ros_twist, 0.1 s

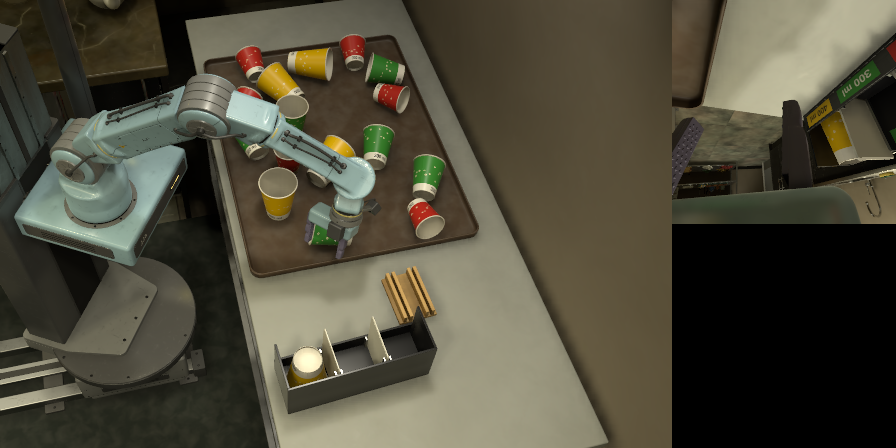R 644 -15 949, -3 -33 -94, 95 -29 7, 71. Base. Camera 831 -904 2335, -12 56 -82, 96 29 5

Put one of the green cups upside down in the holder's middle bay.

twist: {linear: {x: 0.006, y: 0.088, z: -0.012}, angular: {x: 0.30, y: -0.12, z: -1.49}}
gripper: {position: 0.071}
cmd_vel: {linear: {x: 0.000, y: 0.000}, angular: {z: 0.00}}
